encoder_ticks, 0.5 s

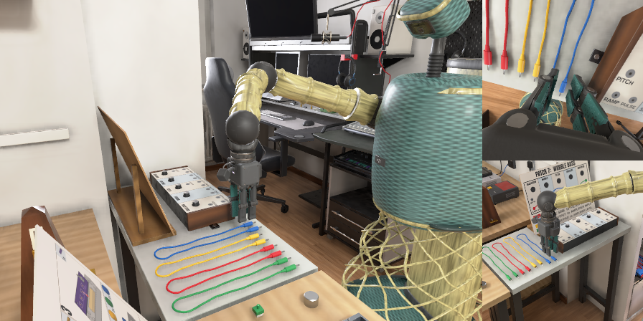R joints 108 6 75 87 109 79 55, 713 209 54, 0 0 -100, 36 -93 0, 26. Torso joints 467. Base. Camera 846 1029 471, -15 -94 -31, -99 16 -1
3279,2117,2901,3036,3291,2944,2674,26,467,0,0,2048

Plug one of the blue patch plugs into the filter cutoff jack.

3274,2118,2896,3038,3286,2938,2678,26,467,0,0,2048
